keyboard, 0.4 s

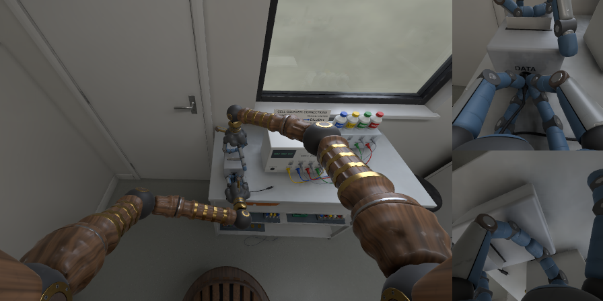R 53 830 683, 4 100 -2, 93 -2 35, 0, tips 0 -8 155, 122 0 174, 0 8 155, -140 -1 163. L 50 879 535, -7 34 94, 70 -65 29, 2, tips 0 9 176, 14 -6 173, -8 -12 178, -10 1 178. Base. Head 0 50. Camera 1755, 0 77 64, 100 0 0

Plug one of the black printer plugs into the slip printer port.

R> f1 w1 z5 L> d1 f1 s14 x2
